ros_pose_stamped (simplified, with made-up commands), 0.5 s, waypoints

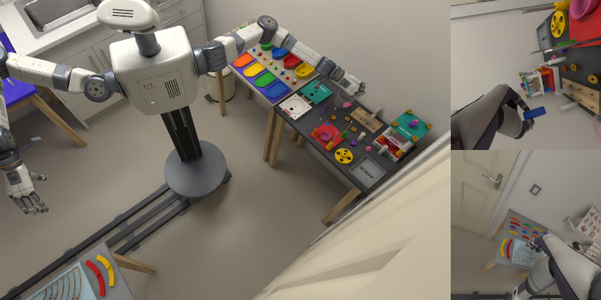R 390 -488 404, 0 0 -100, 100 0 0, 96, tips 15 -12 123, 21 106 124, 4 106 125, -13 107 122, -28 104 102. L 245 877 212, 6 88 -47, -100 5 -2, 4, tips 15 -33 124, 16 -59 125, 7 -45 64, -10 -41 57, -21 -41 52. Base. Camera 891 60 1276, -46 9 -88, 30 95 -6
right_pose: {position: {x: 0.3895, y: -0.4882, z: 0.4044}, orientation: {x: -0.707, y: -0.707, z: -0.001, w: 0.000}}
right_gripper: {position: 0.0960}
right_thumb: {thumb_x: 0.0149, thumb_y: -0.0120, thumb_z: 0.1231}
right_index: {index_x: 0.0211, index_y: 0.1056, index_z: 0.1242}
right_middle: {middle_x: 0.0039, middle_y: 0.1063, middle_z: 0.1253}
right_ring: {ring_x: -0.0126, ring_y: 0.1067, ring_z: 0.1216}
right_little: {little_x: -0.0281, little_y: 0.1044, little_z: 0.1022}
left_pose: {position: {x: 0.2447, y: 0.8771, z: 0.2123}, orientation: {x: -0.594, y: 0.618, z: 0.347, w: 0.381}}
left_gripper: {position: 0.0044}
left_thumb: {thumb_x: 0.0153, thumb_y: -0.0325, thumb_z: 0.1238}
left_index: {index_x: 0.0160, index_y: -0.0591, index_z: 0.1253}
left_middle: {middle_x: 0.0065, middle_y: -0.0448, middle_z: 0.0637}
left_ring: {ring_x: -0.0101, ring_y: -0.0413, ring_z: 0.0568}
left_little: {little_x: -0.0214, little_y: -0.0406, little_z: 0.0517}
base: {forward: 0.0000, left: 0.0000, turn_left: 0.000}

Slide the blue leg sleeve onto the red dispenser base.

right_pose: {position: {x: 0.3901, y: -0.4876, z: 0.4047}, orientation: {x: -0.707, y: -0.707, z: 0.000, w: 0.000}}
left_pose: {position: {x: 0.2478, y: 0.8415, z: 0.2108}, orientation: {x: -0.546, y: 0.661, z: 0.317, w: 0.405}}
left_gripper: {position: 0.0000}
left_thumb: {thumb_x: 0.0161, thumb_y: -0.0436, thumb_z: 0.1205}
left_index: {index_x: 0.0175, index_y: -0.0476, index_z: 0.1217}
left_middle: {middle_x: 0.0066, middle_y: -0.0452, middle_z: 0.0622}
left_ring: {ring_x: -0.0103, ring_y: -0.0437, ring_z: 0.0553}
left_little: {little_x: -0.0214, little_y: -0.0416, little_z: 0.0508}
